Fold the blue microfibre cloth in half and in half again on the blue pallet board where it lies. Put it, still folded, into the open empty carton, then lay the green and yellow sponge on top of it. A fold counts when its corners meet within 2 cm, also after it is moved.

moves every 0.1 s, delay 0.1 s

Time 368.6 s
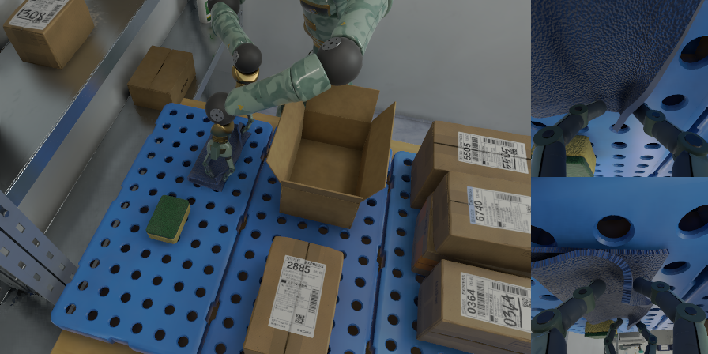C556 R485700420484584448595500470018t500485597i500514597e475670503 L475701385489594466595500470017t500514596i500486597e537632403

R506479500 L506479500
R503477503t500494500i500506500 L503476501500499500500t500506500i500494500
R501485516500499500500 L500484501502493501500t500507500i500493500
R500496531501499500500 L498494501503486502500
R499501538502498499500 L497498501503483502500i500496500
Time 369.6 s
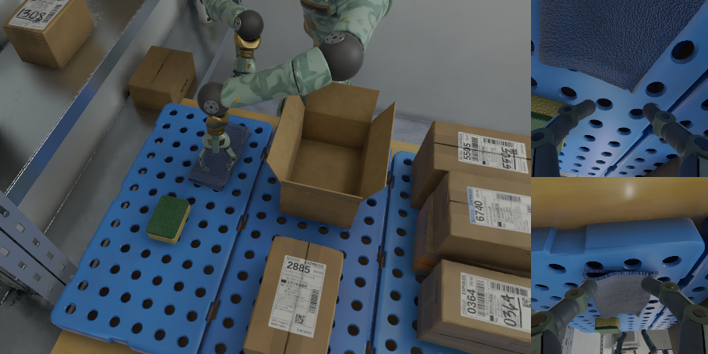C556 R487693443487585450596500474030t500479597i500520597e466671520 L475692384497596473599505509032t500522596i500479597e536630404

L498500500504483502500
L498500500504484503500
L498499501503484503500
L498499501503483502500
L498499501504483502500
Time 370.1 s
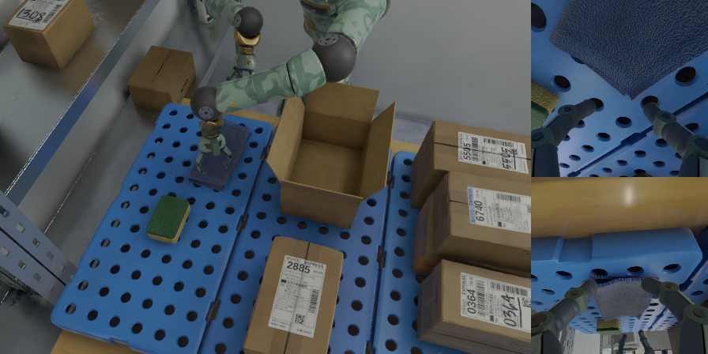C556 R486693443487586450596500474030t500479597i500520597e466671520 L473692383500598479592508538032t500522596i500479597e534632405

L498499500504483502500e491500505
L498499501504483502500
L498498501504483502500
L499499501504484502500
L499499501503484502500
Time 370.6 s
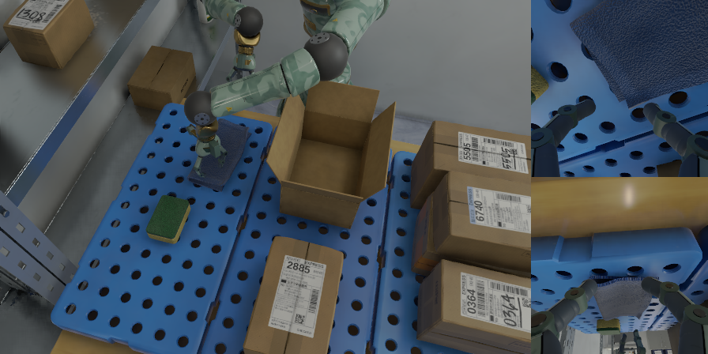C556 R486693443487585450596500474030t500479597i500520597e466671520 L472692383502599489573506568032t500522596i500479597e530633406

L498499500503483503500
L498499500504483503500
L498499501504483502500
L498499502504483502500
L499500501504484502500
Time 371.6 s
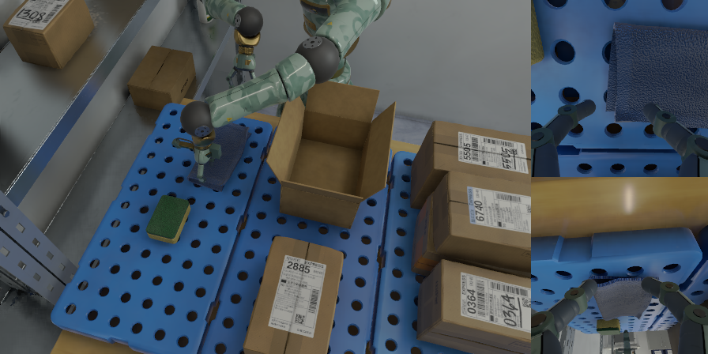C556 R486693443487585450596500474030t500479597i500520597e466671520 L470693383499600501530499595032t500522596i500479597e527636408

hold
hold
L501498503
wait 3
Le495498502
Le494494503
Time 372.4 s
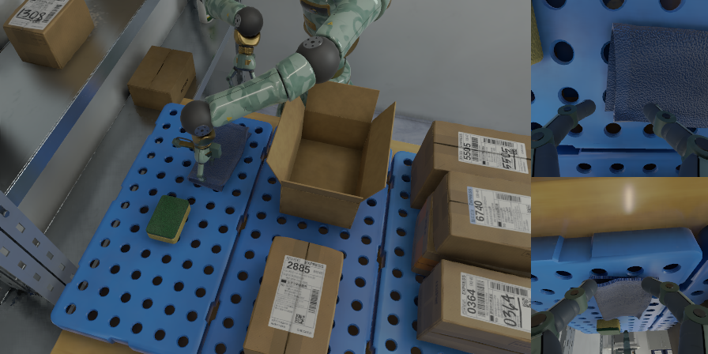C556 R486693443487585450596500474030t500479597i500520597e466671520 L470693383499600501531499595032t500522596i500479597e527635408

Le494492504
Le493491505
R501500502 Le493491506
hold
Le495498504
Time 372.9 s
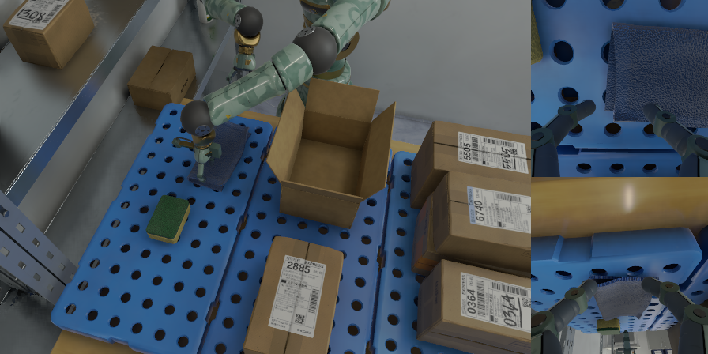C556 R487693443487585450596500474030t500479597i500520597e466671520 L470693383499600501531499595032t500522596i500479597e525630409

hold
hold
hold
L501509502500500501500
L501518503
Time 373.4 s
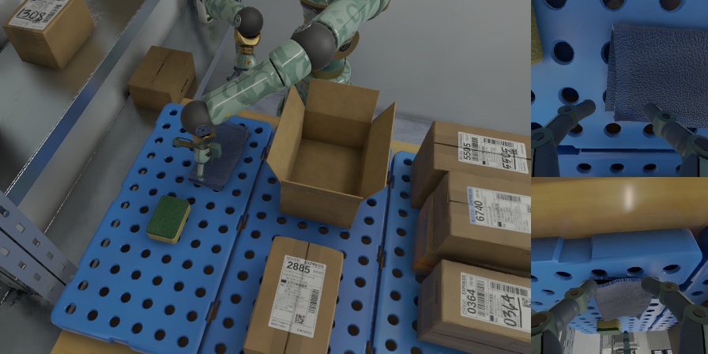C556 R487693443487585450596500474030t500479597i500520597e466671520 L470693383499600501531499595032t500522596i500479597e524630410

L501520503e498520502
L501517503499500500500e498518502
L502513503e497514502
L501509502
L501505502
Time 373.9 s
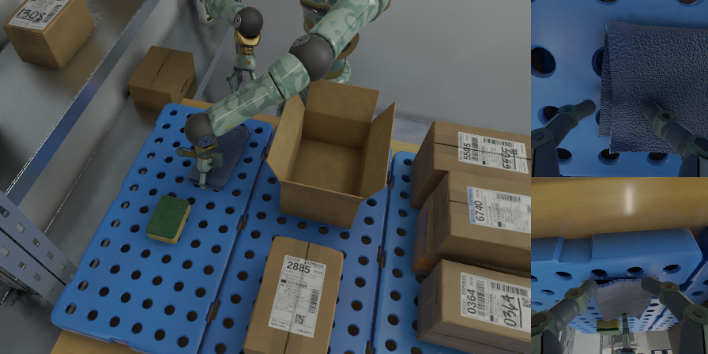C556 R487693443487585450596500474030t500479597i500520597e466671520 L470703384498600501531500595032t500522596i500479597e524637410

hold
hold
hold
Lt500496500i500505500
hold
hold
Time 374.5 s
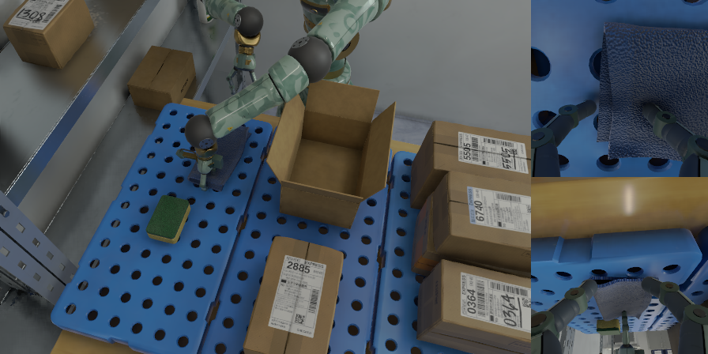C556 R487693444487585450596500474030t500479597i500520597e466671520 L470703384498600501530500595028t500520596i500482597e524638410

Lt500496500i500505500
Li500505500
Lt500501500i500505500
Li500505500
Li500505500
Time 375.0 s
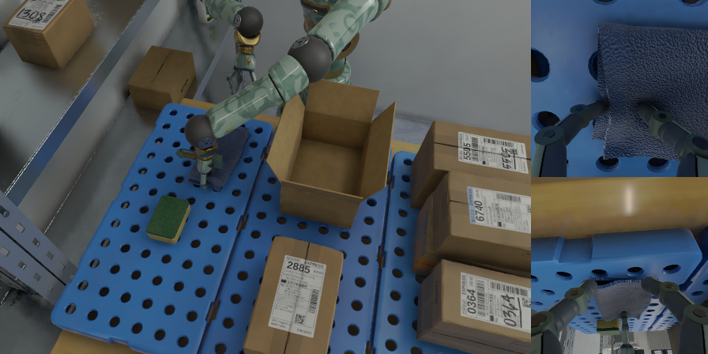C556 R487693444487585450596500474030t500479597i500520597e466671520 L469703384498600501530500595021t500519596i500487597e524638410

Li500505500
Lt500502501i500505500
Li500505500
Li500505500
Li500505500
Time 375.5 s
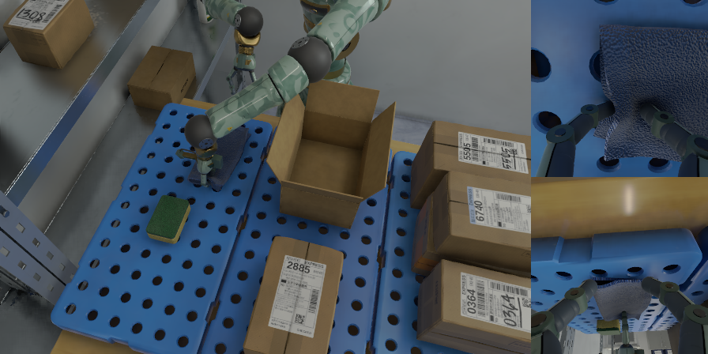C556 R487693443487585450596500474030t500479597i500520597e466671520 L469703384498600501530500595015t500519595i500493597e524638410

Li500505500
Li500506500
Li500506500
Lt500497500i500506497
Lt500490498i500514491
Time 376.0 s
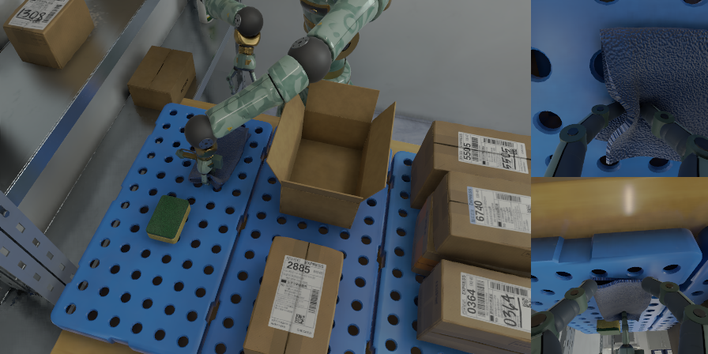C556 R487693443487585450596500474030t500479597i500520597e466671520 L469703384498600501530500595009t500519596i500500597e524638410

Lt500483495i500521484
Lt500482494i500521483
Li500519485
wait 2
L503492506t500488496i500516489
L505483511t500490497i500513491
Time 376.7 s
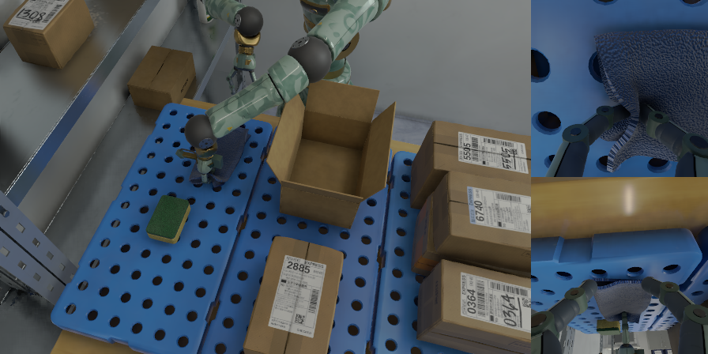C556 R487693444487585450596500474030t500479597i500520597e466671520 L469703384498600501530500595002t500516595i500503595e524638410

L506477516t500492498i500512493
L507476520t500493498i500510494e515484492
L508479525t500494498i500509495
L508483527
L506490519t500494499i500508496
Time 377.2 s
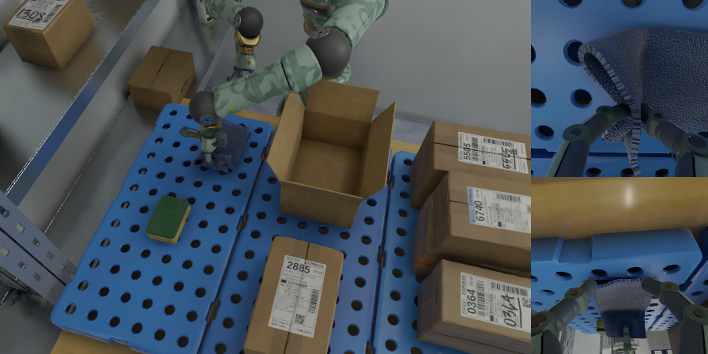C556 R487693443487585450596500474030t500479597i500520597e466671520 L473692394498600500531500595002t500516596i500503595e534627405

L503496508t500495499
hold
Lt500494498
hold
hold
L500499501
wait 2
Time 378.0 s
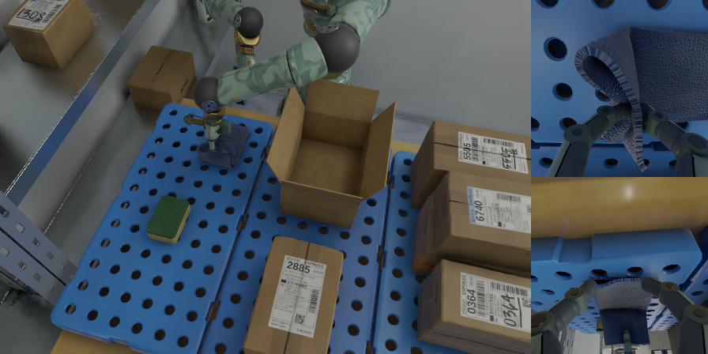C556 R487693443487585450596500474030t500479597i500520597e466671520 L474691397498600500531500595002t500516596i500503596e534626405

hold
L504500518493500502500t500495499i500507497e505498498
L508500533487501504500i500506497e509494497
L510504537484502505500e504495499
L510510533483501504500e496502501
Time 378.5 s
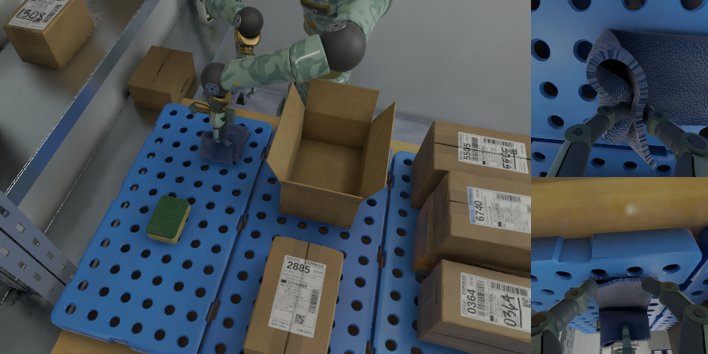C556 R487693443487585450596500474030t500479597i500520597e466671520 L476691405494599488531513594003t500516596i500503596e537624404

L508513528485501504500e492507502
Re500501499 L507514523487501504500e491511502
L506513518491501503500e492513502
L505510514495500502500e493512502
L503506508t500497499i500501498
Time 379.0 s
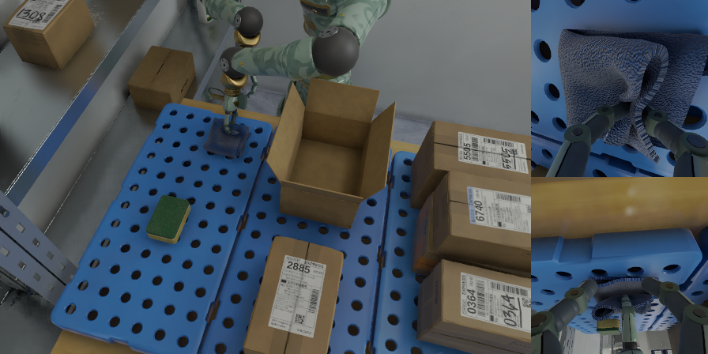C556 R487693443487585450596500474030t500479597i500520597e466671520 L480699418487593465531537587003t500516596i500502597e534629404

Lt500498499i500490500
Lt500499500i500484500
L501499501t500501500i500483500
Lt500501500i500485500
Li500493500
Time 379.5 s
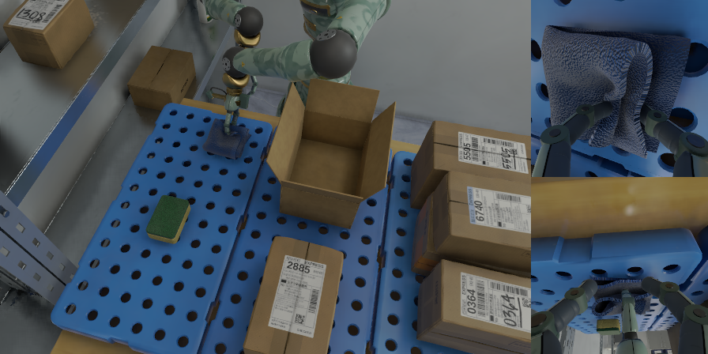C556 R487693443487585450596500474030t500479597i500520597e466671520 L480700418487593465531537587016t500515596i500488596e534629404

Li500498500
Li500501500
Lt500496499i500506499
hold
Li500505499
Lt500498500i500503499
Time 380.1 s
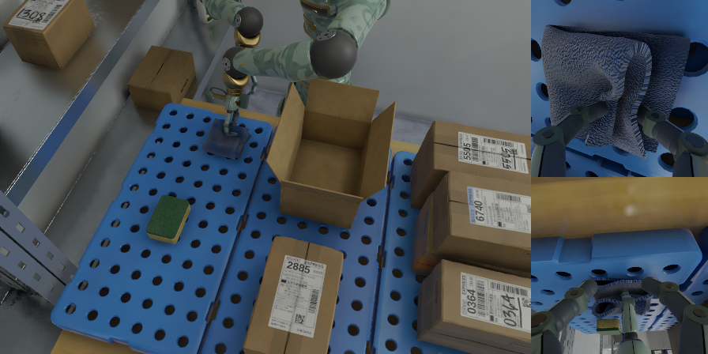C556 R487693443487585450596500474030t500479597i500520597e466671520 L480699418487593465531537587013t500512595i500488595e534629404

Li500501500
L502494505
L504486511i500499501
L503480510501500499500t500502501i500497501
L501476504503500499500t500509501i500491501
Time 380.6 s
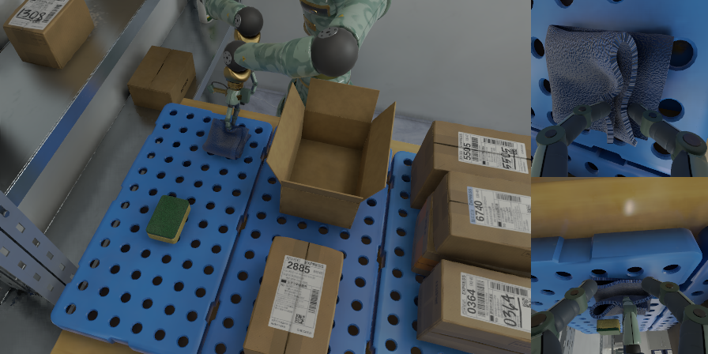C556 R487693443487585450596500474030t500479597i500520597e466671520 L481695421487593466531537588012t500512595i500488596e534627404

L499480496508500497500t500515501i500485501
L496490487514500495500t500515500i500485500
L494497482517500495500t500510500i500489500
L494499480517500494500
L494499480517500494500
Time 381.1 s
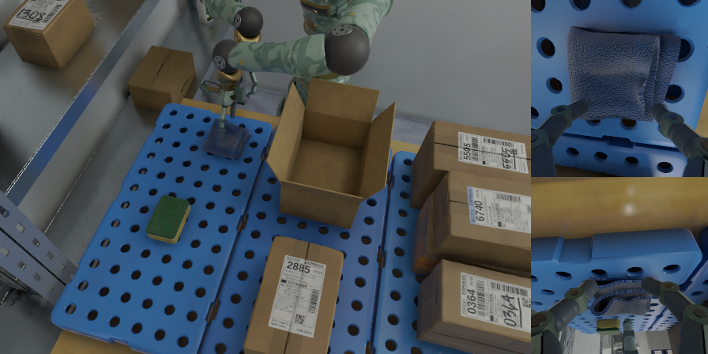C556 R487693443487585450596500474030t500479597i500520597e466671520 L479690414496599489533511594044t500528596i500473597e539627403

L493499481518500494500
L495500486513500496500
L499500495505501498500
hold
L501499502500500500500
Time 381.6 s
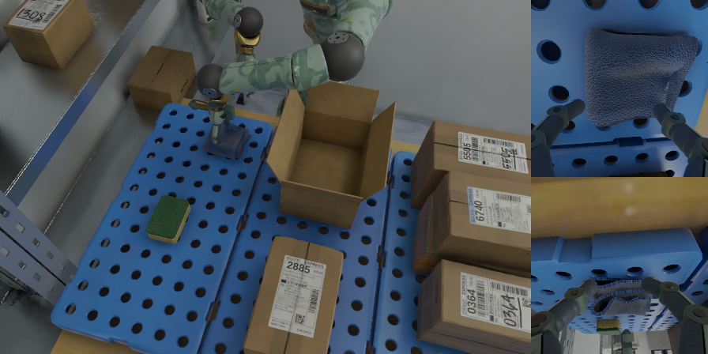C556 R487693443487585450596500474030t500479597i500520597e466671520 L477690408503600508534492594046t500528596i500472597e537630403

hold
hold
R500500501 L501500501e495496502
Le496496502
Re503493503 Le495495503
Re504491503 Le495494503
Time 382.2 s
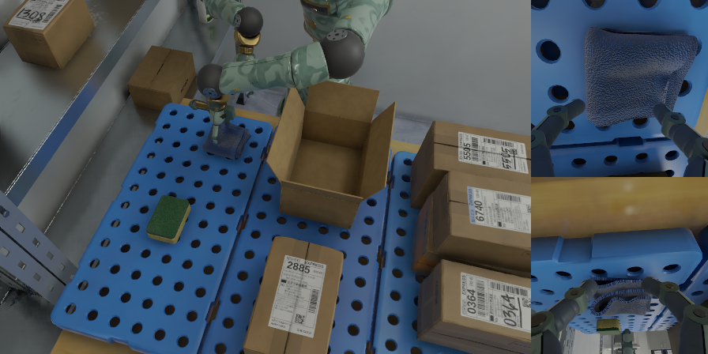C556 R487693443487585450596500474030t500479597i500520597e466670521 L477690408502600508534491594046t500528596i500472597e537628403

Re504490503 L500499501e495494503
R501499501e503493502 L500498501e495496503
Re502496501
L501499502
hold
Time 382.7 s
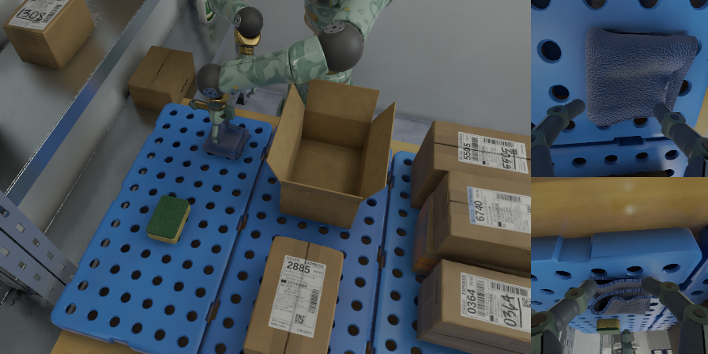C556 R487693443487585450596500474030t500479597i500520597e468666522 L477690408503600508533491594046t500528596i500472597e536625404

R500499502
hold
L500499501
L500508499
L500519498
L500524497500501499500
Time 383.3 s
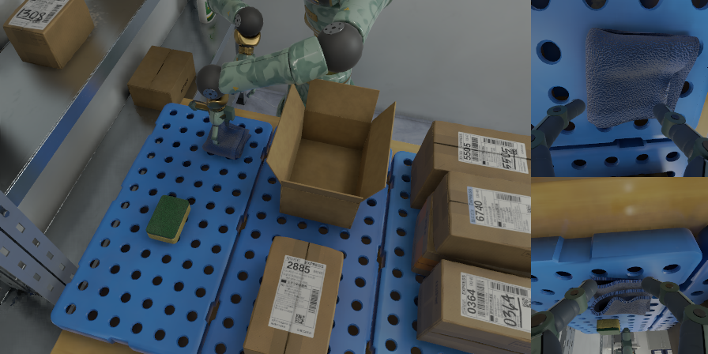C556 R487693443487585450596500474030t500479597i500520597e468666522 L477693408502600508533491594046t500528596i500472597e535628405

L500523497
L500518499
L500513500
L501507501
hold
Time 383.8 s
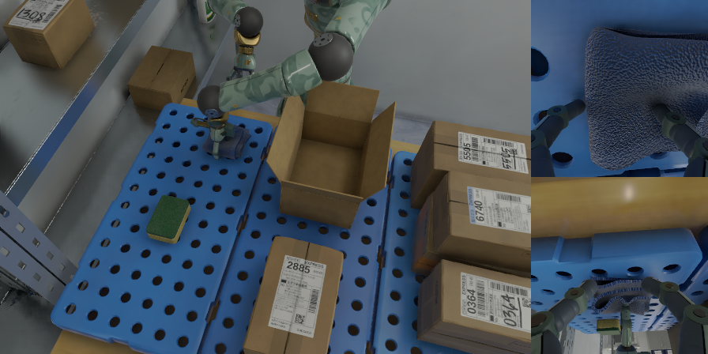C556 R487693443487585450596500474030t500479597i500520597e468666522 L476703406503600509534491593047t500529596i500472597e533633406

hold
L501502501499500500500t500496500i500504500
Lt500495500i500505500
L501501501i500505500
Lt500495500i500505500
Li500505500
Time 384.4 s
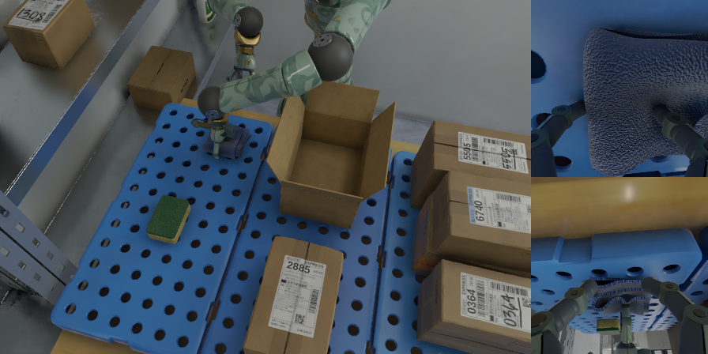C556 R487693444487585450596500474030t500479597i500520597e468666522 L476703406503600509534491593042t500528596i500475597e533633406

Lt500495501i500505500
Lt500499501i500505500
Li500505500
Li500505500
Lt500499500i500505500
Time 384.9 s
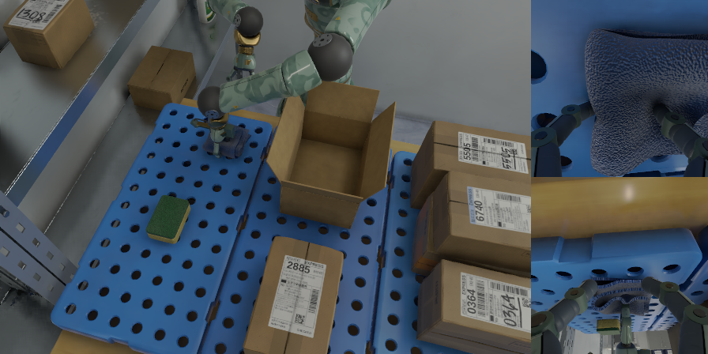C556 R487693443487585450596500474030t500479597i500520597e468666522 L476703406503600509534491593035t500529596i500482597e532633406

Li500505500
Lt500499500i500505500
Li500505500
Li500505500
Li500505500
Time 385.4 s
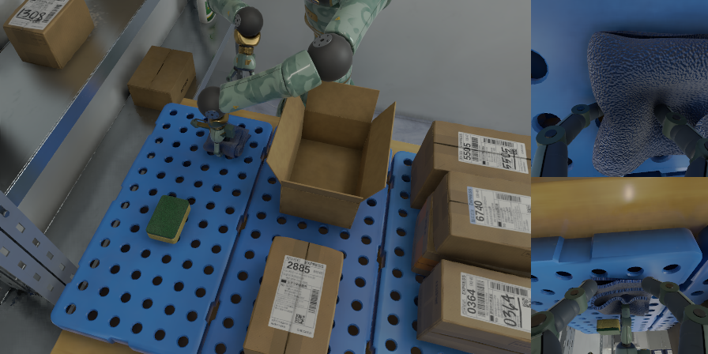C556 R487693443487585450596500474030t500479597i500520597e468666522 L476703406503600509534491593030t500529596i500488597e532633406

Li500506500
Li500506500
Li500506499
Li500507499
Li500507499
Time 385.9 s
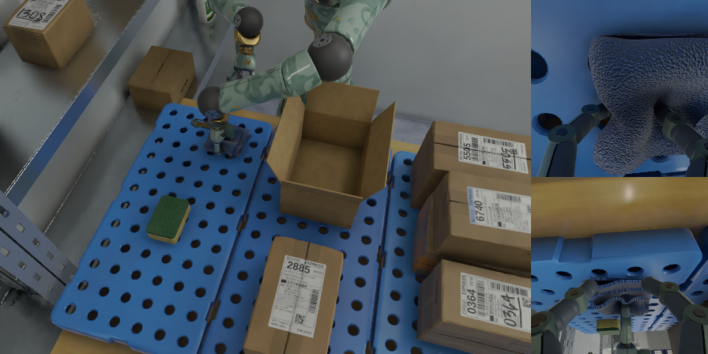C556 R487693443487585450596500474030t500479597i500520597e468666522 L476703406503600509534491593024t500529596i500494597e532633406

hold
Li500506499
Lt500494500i500508496
Lt500487499i500516490
Lt500480496i500522483
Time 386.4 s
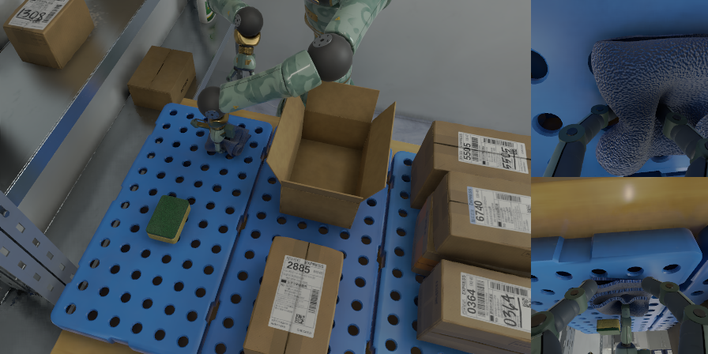C556 R487693443487585450596500474030t500479597i500520597e468666522 L476703406503600508534491593017t500529596i500501596e533633406

Lt500480496
Lt500481496i500516488
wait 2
Li500517487
L502497503t500485497i500514490
L504487507t500486498i500512492
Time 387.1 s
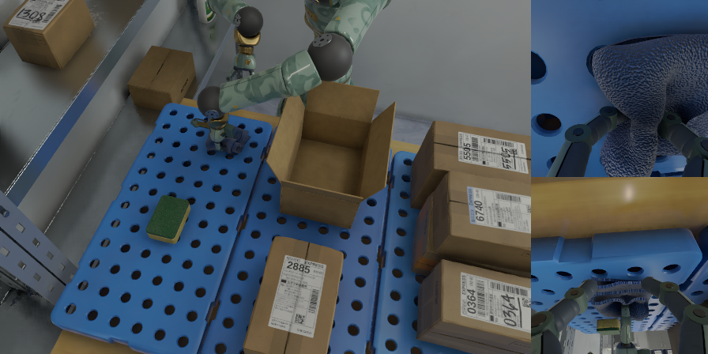C556 R486693444487585450596500474030t500479597i500520597e468666522 L476703407503600509534491593008t500525596i500505594e532633406

L505477512498500501500t500488498i500512493
L506470515497500501500i500511493e508480496
L507466515495500501500t500489498i500511494e508477497
L509463514494500502500
L512461511496500502500t500490498i500510494
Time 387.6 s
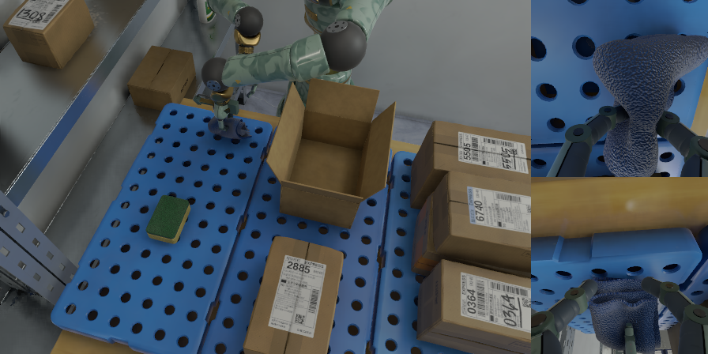C556 R487693443487585450596500474030t500479597i500520597e468666522 L479688413501600503535497594009t500524596i500505595e537624404

L515458505498500501500
L513465501
L507482500
hold
hold
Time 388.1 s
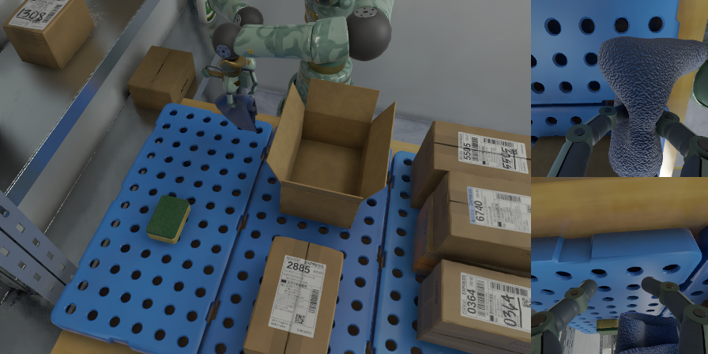C556 R487693443487586450596500474030t500479597i500520597e468666522 L484673414500600500535500594009t500524597i500504595e546616402

L500499502i500510494
hold
hold
hold
hold
